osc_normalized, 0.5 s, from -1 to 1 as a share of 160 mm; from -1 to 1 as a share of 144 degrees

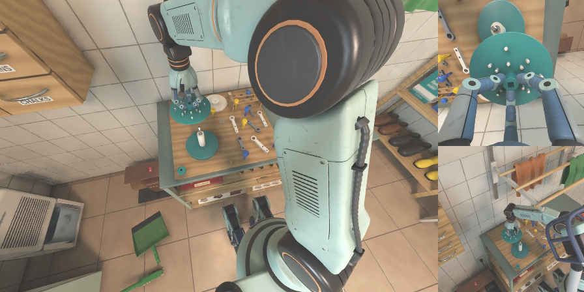R 491 201 192, 0 0 -100, 63 78 0, 22, tips 0 -19 146, 16 9 146, -17 9 146. Base. Camera 54 194 596, 48 -12 -87, -25 -97 0

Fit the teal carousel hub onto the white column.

[-0.510, -0.095, -0.033, 0.000, 0.000, 0.000, 0.90, 0.000, 0.000, 0.000, 0.000, 0.000, 0.000, 0.000, 0.000, 0.000, 0.000, 0.000, 0.000]
